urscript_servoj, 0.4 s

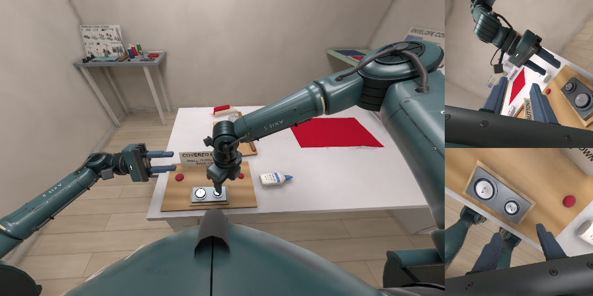R joints 103 14 -119 107 -84 62 40, 376 -25 118, 0 -1 -100, 75 -67 0, 55. L joints 20 53 -33 99 -34 63 -163, 407 141 206, 0 -100 1, -33 -1 -94, 38. Torso joints 391. Base. Camera 110 -4 561, 70 -3 -71, -5 -100 0
servoj([1.8020, 0.2483, -2.0820, 1.8723, -1.4718, 1.0820, 0.6987]) # right
rq_move(127) # right
servoj([0.3409, 0.9215, -0.5760, 1.7294, -0.5910, 1.0987, -2.8477]) # left
rq_move(167) # left
set_torso([0.391])
set_base([0.000, 0.000, 0.0000])

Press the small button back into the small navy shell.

servoj([1.9124, 0.4118, -2.0600, 2.0490, -1.4286, 1.1338, 0.6845]) # right
rq_move(93) # right
servoj([0.3410, 0.9209, -0.5761, 1.7280, -0.5910, 1.0995, -2.8481]) # left
set_base([0.000, 0.000, -0.0002])
